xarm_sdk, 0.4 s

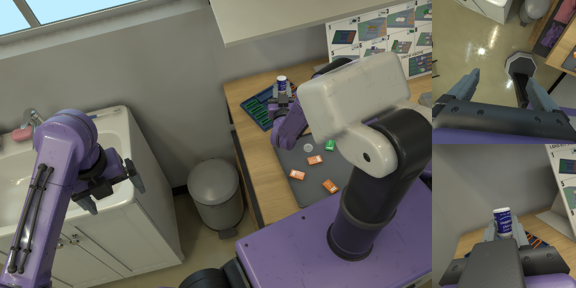R 656 -223 928, 89 -45 -3, -45 -89 0, 31. L 340 341 1205, 0 0 -100, 0 -100 0, 94. Base. Camera -71 197 1827, 56 -12 -82, -39 -91 -14
right.set_servo_cartesian([655.7, -223.0, 927.7, -179.3, -88.2, -27.4])
right.set_gripper_position(276)
left.set_servo_cartesian([339.6, 340.6, 1204.6, 179.9, 0.0, 0.0])
left.set_gripper_position(850)
base.move(0.0, 0.0, 0.0)

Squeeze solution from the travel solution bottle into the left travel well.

right.set_servo_cartesian([655.6, -223.0, 927.8, -179.3, -88.2, -27.5])
right.set_gripper_position(9)
left.set_servo_cartesian([339.6, 340.5, 1204.7, 179.9, 0.0, 0.0])
